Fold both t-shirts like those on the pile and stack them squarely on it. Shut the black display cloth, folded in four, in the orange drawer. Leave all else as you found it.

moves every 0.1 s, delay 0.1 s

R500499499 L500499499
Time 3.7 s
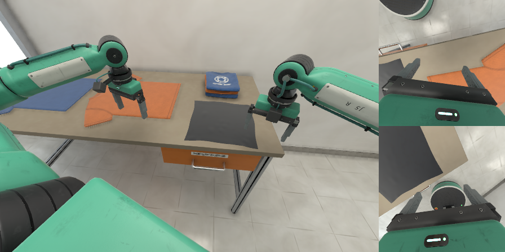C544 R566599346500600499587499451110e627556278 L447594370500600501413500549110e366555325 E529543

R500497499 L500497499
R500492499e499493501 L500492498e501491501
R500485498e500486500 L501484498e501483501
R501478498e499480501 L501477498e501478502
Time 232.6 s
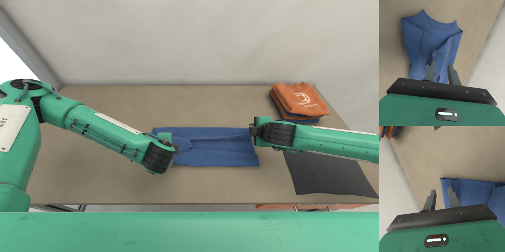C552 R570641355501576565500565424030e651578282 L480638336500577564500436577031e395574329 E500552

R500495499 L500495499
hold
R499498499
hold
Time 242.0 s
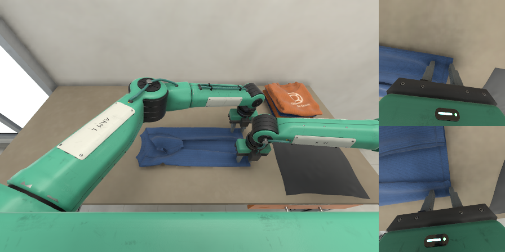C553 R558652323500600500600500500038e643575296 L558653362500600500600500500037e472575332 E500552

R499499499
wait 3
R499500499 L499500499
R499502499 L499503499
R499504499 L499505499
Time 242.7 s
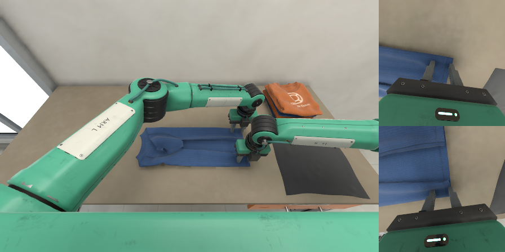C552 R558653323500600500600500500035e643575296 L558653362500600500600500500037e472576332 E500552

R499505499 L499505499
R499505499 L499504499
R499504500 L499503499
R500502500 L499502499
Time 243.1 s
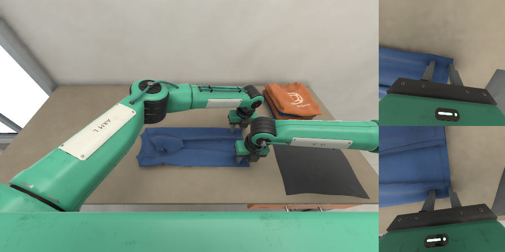C552 R558655323500600501600500500035e643576297 L558655362500600500600500500037e472577332 E500552

hold
hold
hold
R499501499499500500497 L499502499500500500495
R498501499 L498501499
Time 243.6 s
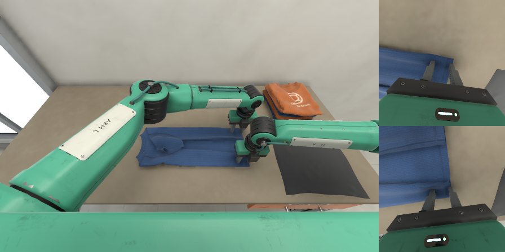C552 R558655323500600500600500500035e643576297 L558654363500600500600500500037e472577332 E500552

R498502500500500500496 L497502499500500500496
R497502499 L497502499
R497501499500500500496 L497501499500500500496
L496502499
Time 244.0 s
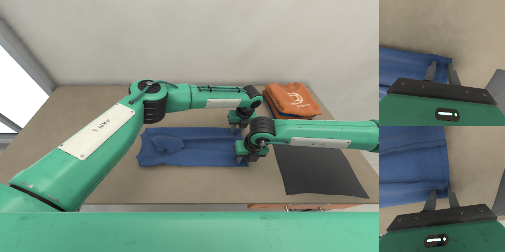C552 R557655323501600500600499500026e642576297 L557654363501600500600499500026e472577332 E500552

R498501500500500500496 L496502499500500500496
R497501499 L496502499
R497502499500500500496 L497502499500500501496
R497502499 L496502499
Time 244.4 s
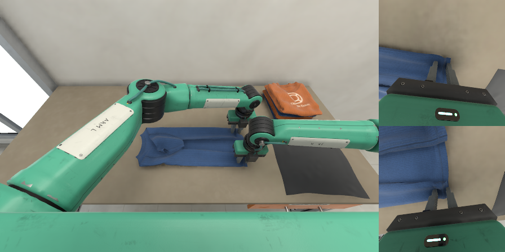C552 R556655323501600500600499500020e642576298 L557654362501600500600499500020e471577332 E500552

R497501499500500501496 L497502499500500500496
L496502499500500500500
R498502499500500500496 L496502499500500500496
R497502500
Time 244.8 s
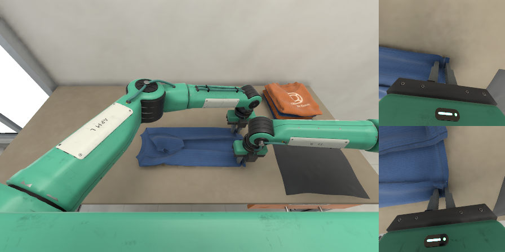C552 R556655323500600500600500499013e641577298 L556654362501600500600499500014e470577333 E500552

R496501500500500500494 L496501499500500500493
R495501499500500500494 L495502499500500501493
R496502499 L495502500
hold
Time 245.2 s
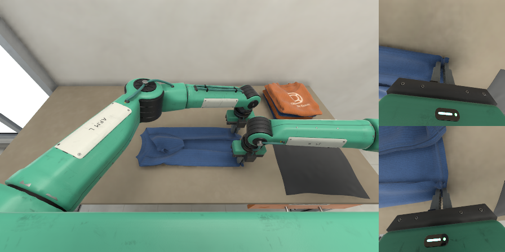C552 R554655323501600501600499499006e640577299 L555654362500600500600500500009e469576333 E500552

R498501499 L497502499500500500500
hold
hold
hold
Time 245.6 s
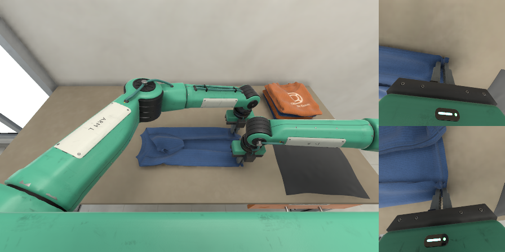C552 R554655323501600501600499499006e640577300 L555654362500600500600500500009e468576333 E500552

R499502499
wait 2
R499498499 L498498500
R499494499 L497494500500500500500
R498491500 L497492500
R497489499 L498490499500500499500
R497488499499499499500 L498488498
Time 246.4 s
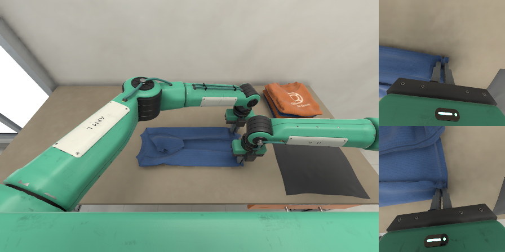C553 R554653323500600500600500499006e640576299 L554652362500600500600500500008e467575333 E500552

R497486499 L497486499500500499500
R496483500500500499500 L496483499
R495481499500500499500 L495481500500500499500
R495479499500500498500 L494478499500500498500
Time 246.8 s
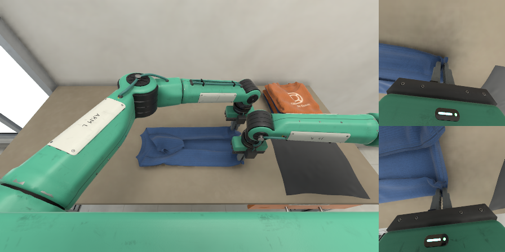C553 R553647323501600500600499500006e640574301 L553647362502600500600498500008e465573334 E500552

R493476499500500498500 L492477500
R491475499500500498500 L490475500500500498500e489485505
R490473499500500498500 L489474499500500498500
R487471499499500498500e488484515 L487472499500500498500
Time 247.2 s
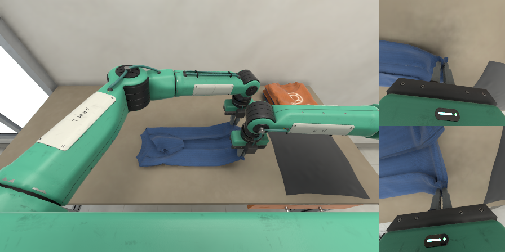C553 R551638323504600500600496500006e638570304 L550638363504600500600496500008e460567336 E500552

R484469499499500497500e483483519 L484470499500500497500
R480470499500500496500 L480468499500500496500
R477471498500500496500 L477471499500500496500
R475472499500500496500 L475472499500500497500
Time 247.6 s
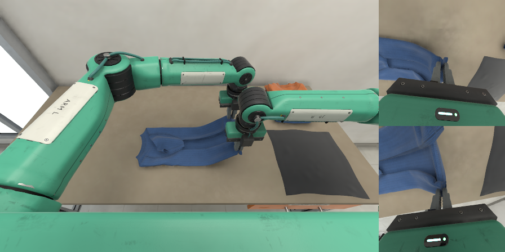C552 R544626323508600499600492500006e631564312 L544626362508600500600492500008e450561339 E500552

R474474499500500497500 L474474499500500497500
R473478498500500497500 L473478499500500497500
R472482498500500496500 L472482499499500497500
R469484499500500496500 L470484499499500497500
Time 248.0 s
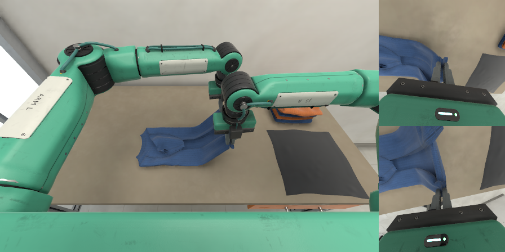C553 R536616323512599499599488500006e619559321 L535616363513599501599487500008e436556339 E500552

R468485499500500497500e462487520 L468485499500500496500e464495496
R467486498500500497500 L466486498500500496500e463496495
R466487498500500496500 L465486498500500497500e462496493
R465490499500500496500e457479514 L465489499500500497500
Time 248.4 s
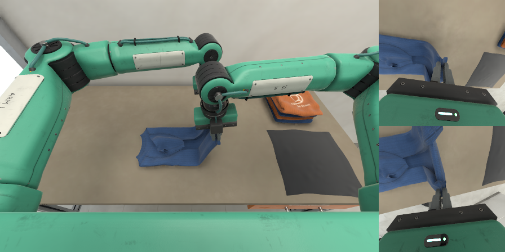C553 R521609323518598499598482500006e603553330 L521609362518598500598482500008e421554338 E500552

R465492499500500497500e459476511 L466491499500500496500
R465494499500500497500e458483509 L466494499499500496500
R466497498500500497500 L466498499499500497500
R466501499501500498500 L465501499500500498500
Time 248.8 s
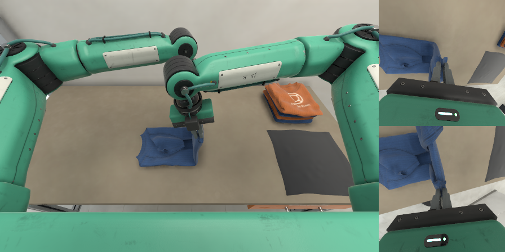C553 R507606323523597499597477500006e586545335 L507606362524597500597476500008e405554334 E500552

R466504499501500498500 L466503499500500498500
R466507499500500498500 L466507498500501498500
R466509498500500498500 L466510498500500498500e470507484
R467511498500500498500 L467511499500500498500
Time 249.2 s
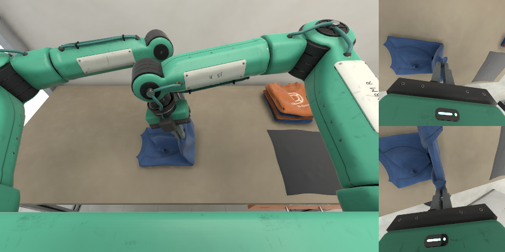C553 R494606323527596499596473500006e568545338 L494606363526596500596474500008e391557328 E500552

R468512499 L468512499500500498500
R470514499500500499500 L470513499500500498500
R472515499 L472515499
R473518499 L473517499
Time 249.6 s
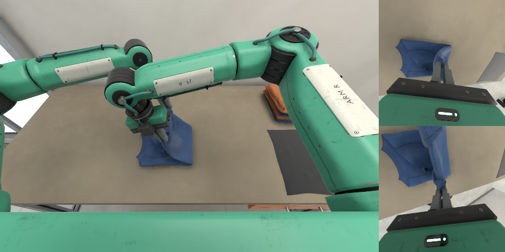C553 R480611323529596499596471500006e553548338 L480612362530596500596470500008e379561320 E500552

R473520499 L474521499
R475524498 L475524499
R477526499501499501500 L477526498500500501500e488510488
R481527499 L480526499e490506490
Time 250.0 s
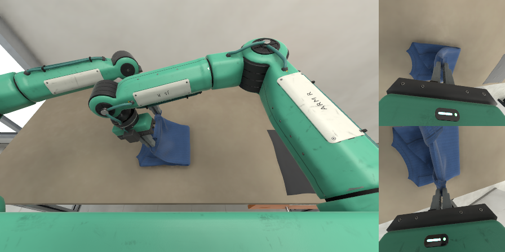C553 R467621323530595499595470500006e541554336 L467621363530595500595470500008e372566314 E500552

R484525499501500502500 L485525499500500501500e494509493
R488523499500500503500 L488523499500500502500e496510495
R490520500500500503500 L490521499e498508497
R492520499500500502500e493520497 L492519499500500502500
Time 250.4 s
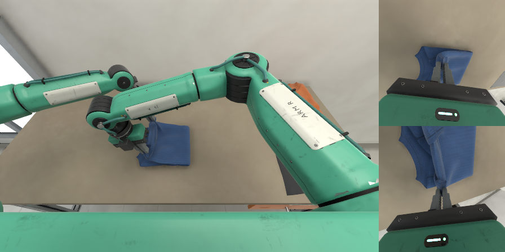C553 R461631323529596499596471500006e535561335 L460631363529596500596471500008e368569310 E500552

R493518498500500502500e494520497 L493517499500500502500
R495515499500500502500 L495515499501500502500
R497513499 L497514498
R498510499501500502500 L498510499500500501500
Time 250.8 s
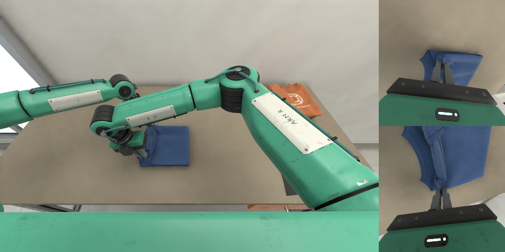C552 R457641323526597499597474500006e533569334 L457641363526597500597474500008e368572309 E500552

R498509499 L498508499500500501500
R499508499 L499508499
R499507499 L499507499500500501500
R500504499500500501500 L499504499
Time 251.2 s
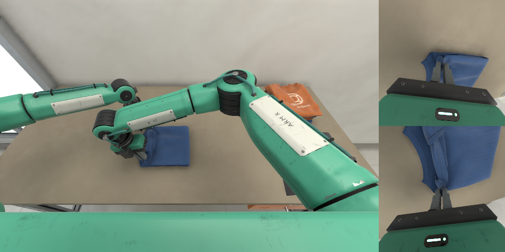C553 R455646323524597500597476500006e532571333 L455646362525597500597475500008e368574309 E500552

hold
hold
hold
hold
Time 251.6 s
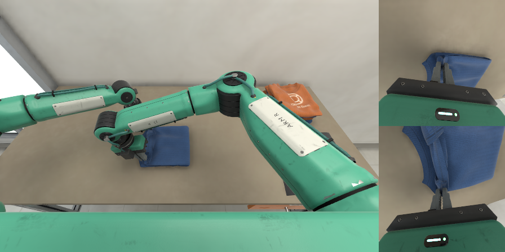C553 R455647323524597499597476500006e532572333 L455647362524597500597476500008e368574309 E500552

L501499500
R502499500 L502499500
hold
L502499499
hold
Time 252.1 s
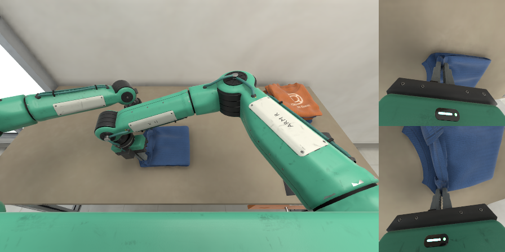C553 R456647323524597499597476500006e532571333 L455647363524597500597476500008e368574309 E500552

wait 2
R502501499 L502500499500500501500
R502503498 L502501499
R502504498500501501500 L503502498501500501500
R502503499500501501507 L503503498501499502507
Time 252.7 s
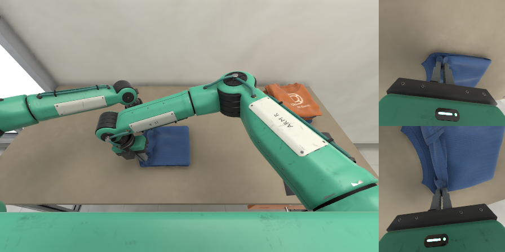C553 R456648323524597499597476500006e532572333 L456647363524597500597476500008e369574310 E500552

R503501499501500502500 L504501498500500503500
R504499499501500503509 L504499499500500503508
R505498499500500504500 L505497500500500503500
R505498499500500504509 L505497499500500504509
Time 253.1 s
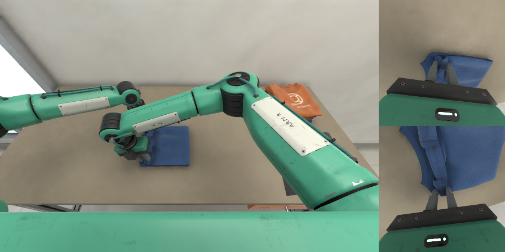C553 R457648323520598500598480499022e535572334 L457648362520598500598480500023e370574311 E500552

R506498499500500504500 L505498499500500504500
R506497499500500504509 L505498499500500504508
R505497499500500504500 L505498499500500504500
R505498499500500503509 L506497499500500504509
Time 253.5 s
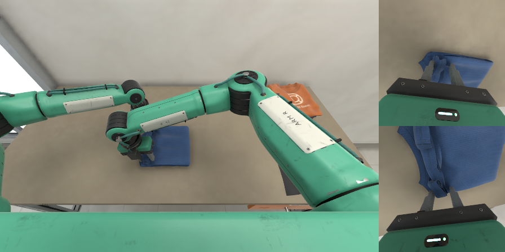C553 R459648323515599500599485500040e540572335 L459648362515599500599485500040e373573314 E500552

R505498499500500503500 L506498499500500504500
R506498499500500504507 L505498499500500504507
R506498499500500504500 L505498499500500504500
R505498499500500503500 L505497499501500503500
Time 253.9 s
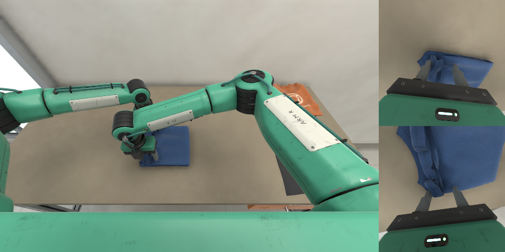C553 R461647323509600500600491500056e544572336 L461647362509600500600491500056e376573317 E500552

R503499499500500502500
R501499499 L501499499500500501500
hold
hold
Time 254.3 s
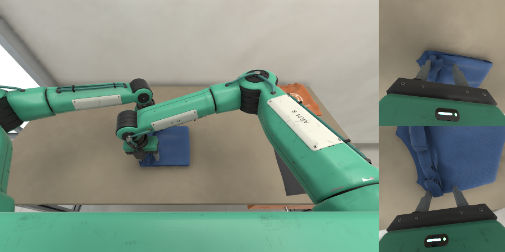C553 R461647323507600500600493500056e547573337 L461647362506600500600494500056e378572318 E500552

hold
R500500499 L501499499
R499500500500500501500 L500500499500500501500
R497501501500500503500 L497501498500500502500
R496502501500500504500 L496502498500500504500
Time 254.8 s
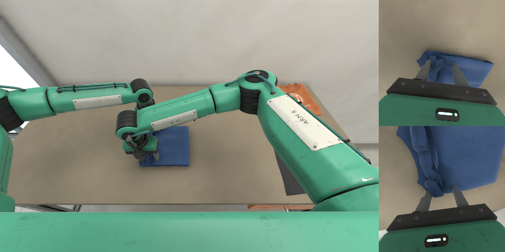C553 R461647323506600500600494500056e547573337 L461647362506600500600494500056e378572318 E500552

R495502500500500505500 L495502498500500504500
R494500500500500504500 L494501498500501503500
R493499500 L492500499500500502500
R491499499500500501497 L492499499500500501497
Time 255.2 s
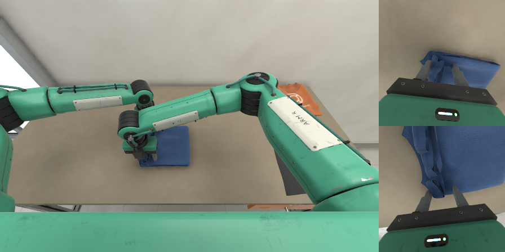C553 R458648324501600500600499500056e548574337 L458648362501600500600499499056e378572318 E500552

R491499499 L491499499
R491499499 L491499499
R491499499 L491499499
R491499499 L491498499
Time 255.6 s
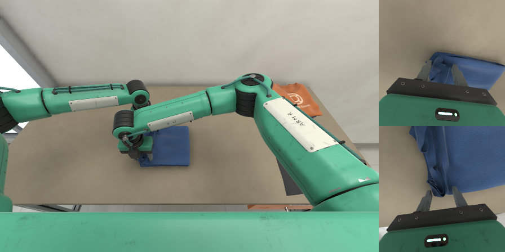C553 R454648324500600499600500500053e544575336 L454648362501600500600499500053e376572317 E500552

R491499499 L491499499
R491499499501500500496 L491499499500500500496
R492499500 L491499499
R492500499500500501496 L492499499
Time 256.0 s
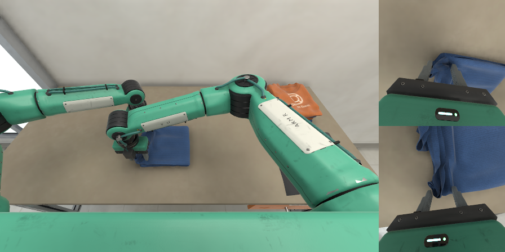C553 R450648324501600500600499499049e540575335 L450648362501600500600499500049e373571314 E500552

R492500499 L493500499
R493501499 L493501499500500501497
R493501499 L493501499
R493501499500500500496 L493501499
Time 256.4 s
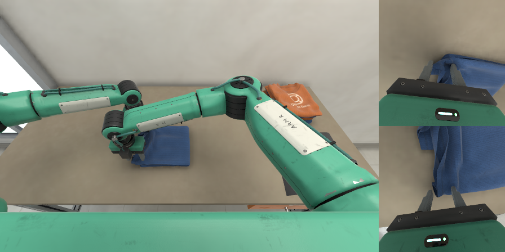C553 R446649324500600500600500500048e537576334 L447649362500600500600500500046e371571312 E500552

R493500499 L493500499
R493499499 L492499499
R492498499 L491497499
R491496499 L491496499500500500497
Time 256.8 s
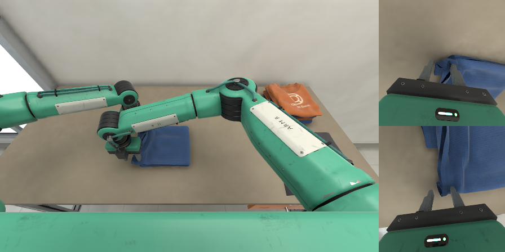C553 R443649324500600499600500499044e534576333 L443649362500600500600500499046e369571311 E500552

R493494499 L494494499
R496492499 L496492499
R499489499 L499489500
R501487499 L501487499e498492500
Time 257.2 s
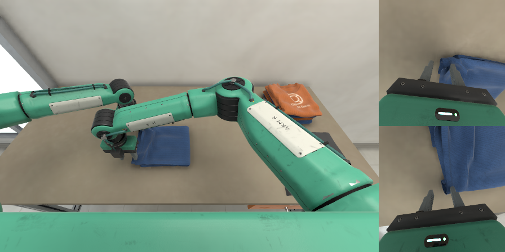C553 R440647324500600499600500499044e531575333 L441647362500600500600500499043e367570309 E500552

R501486499 L501485499
R501485499 L501485499
R501487499 L501487500
R501493499 L501492499
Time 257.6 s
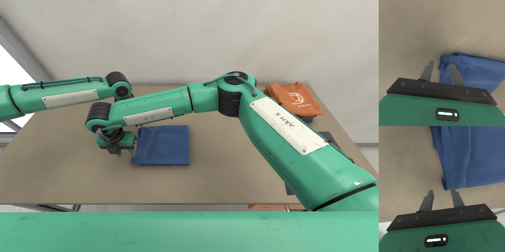C553 R440640324500600500600500500044e532572333 L441640362500600500600500499043e367566309 E500552

R501496499
hold
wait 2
R502499499500501500500 L502499499
R503498499500503501500 L503498499
